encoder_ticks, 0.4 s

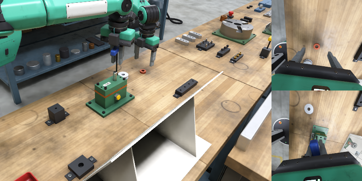R joints 110 -13 -101 58 -65 88 149, 591 197 160, 0 0 -100, 99 17 0, 17. L joints 116 59 -120 94 102 -81 -73, 604 419 67, 0 0 -100, 97 -23 0, 80. Torso joints 534. Camera 985 -468 580, -34 74 -58, 88 46 7
3305,1902,899,2707,1307,3048,3738,17,3364,2721,678,3116,3210,1126,1215,80,534

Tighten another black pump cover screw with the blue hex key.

3304,1902,915,2700,1298,3064,3613,0,3364,2721,678,3116,3210,1126,1215,80,534
